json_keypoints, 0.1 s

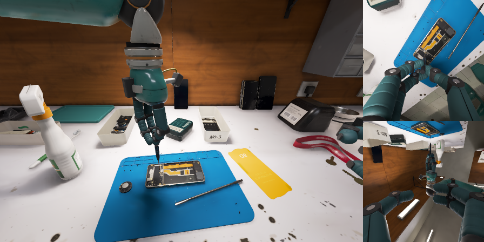R 338 -223 932, 50 87 0, -87 50 -1, 33, tips 0 -26 130, 12 25 131, -12 24 131. L 446 59 872, 0 1 -100, -77 -64 -1, 0, tips 0 9 146, 12 -7 147, -12 2 144. Base. Head -1 29. Camera 199 -1 1047, 88 -1 -48, -1 -100 0
{"right": {"points": [278.2, -326.5, 932.4, 361.3, -235.8, 932.3, 315.0, -209.2, 932.0], "thumb": [0.0, -26.0, 129.7], "index": [11.5, 24.7, 131.1], "middle": [-11.5, 24.5, 130.7]}, "left": {"points": [445.6, 57.9, 992.1, 438.2, 52.5, 872.0, 453.5, 65.3, 872.2], "thumb": [0.0, 9.1, 145.5], "index": [11.5, -7.2, 146.9], "middle": [-11.5, 2.5, 143.5]}, "base": [0.0, 0.0, 0.000], "head": [-0.010, 0.498]}

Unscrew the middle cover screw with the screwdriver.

{"right": {"points": [278.4, -326.3, 932.2, 361.6, -235.7, 932.2, 315.1, -208.9, 931.9], "thumb": [0.0, -25.6, 130.0], "index": [11.5, 24.8, 131.0], "middle": [-11.5, 24.9, 130.5]}, "left": {"points": [450.1, 55.8, 992.1, 440.0, 54.7, 872.1, 459.5, 59.0, 872.1], "thumb": [0.0, -2.3, 140.2], "index": [11.5, 10.0, 138.6], "middle": [-11.5, 5.7, 142.0]}, "base": [-0.1, -0.1, 0.000], "head": [-0.010, 0.495]}
